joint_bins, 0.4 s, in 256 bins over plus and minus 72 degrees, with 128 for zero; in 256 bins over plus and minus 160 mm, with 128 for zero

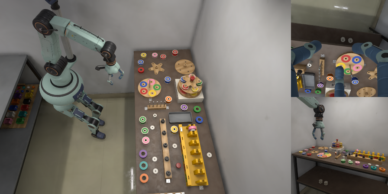R joints -6 2 106 -1 63 -84, 400 37 286, 0 0 -100, 0 100 0, 58, tips 0 -44 147, 29 17 147, -29 17 147. Torso joints 270. Base. Camera 863 -645 1290, -18 51 -84, 94 34 0

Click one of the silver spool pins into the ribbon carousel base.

128 128 128 128 128 128 49 128 140 128 122 124 128 135 124 128 128 209 155 142
